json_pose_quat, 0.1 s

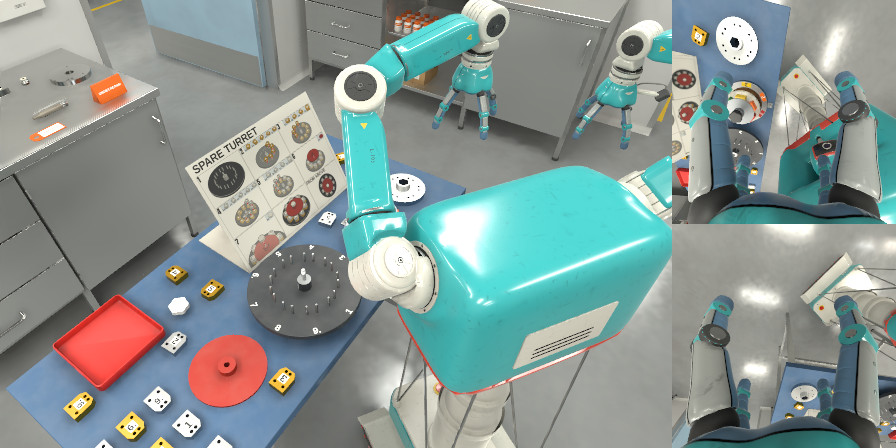R 278 -410 268, 0 0 -100, 0 100 0, 126, tips 0 -73 123, 72 0 123, 0 72 123, -72 0 123. L 349 -63 340, 0 0 -100, 0 -100 0, 126, tips 0 73 123, 73 0 123, 0 -73 123, -73 0 123. Base. Camera -404 518 908, 67 -24 -70, -36 -93 -2
{"right": {"position": [0.278, -0.410, 0.268], "rotation": [0.000, 0.000, -1.000, 0.000], "gripper": 0.126, "thumb": [0.000, -0.073, 0.123], "index": [0.072, 0.000, 0.123], "middle": [0.000, 0.072, 0.123], "ring": [-0.072, 0.000, 0.123]}, "left": {"position": [0.349, -0.063, 0.340], "rotation": [0.000, 1.000, 0.000, -0.001], "gripper": 0.126, "thumb": [0.000, 0.073, 0.123], "index": [0.073, 0.000, 0.123], "middle": [0.000, -0.073, 0.123], "ring": [-0.073, 0.000, 0.123]}, "base": [0.000, 0.000, 0.000]}

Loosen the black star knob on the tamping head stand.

{"right": {"position": [0.277, -0.410, 0.268]}, "left": {"position": [0.348, -0.063, 0.341]}, "base": [0.011, 0.000, 0.004]}
